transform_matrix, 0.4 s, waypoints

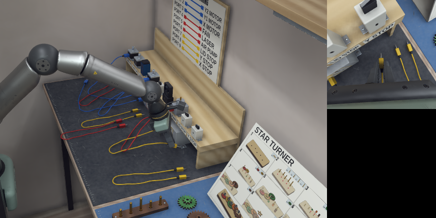R -110 -671 83, -14 -34 -93, -93 38 0, 11. Camera -1267 -195 1025, 79 -30 -54, -33 -94 4
matrix: -0.352 -0.925 -0.143 -0.110 -0.859 0.380 -0.343 -0.671 0.372 0.002 -0.928 0.083; gripper: 0.011

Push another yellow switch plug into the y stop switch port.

matrix: -0.103 -0.994 -0.041 -0.129 -0.884 0.110 -0.455 -0.676 0.456 -0.010 -0.890 0.119; gripper: 0.000
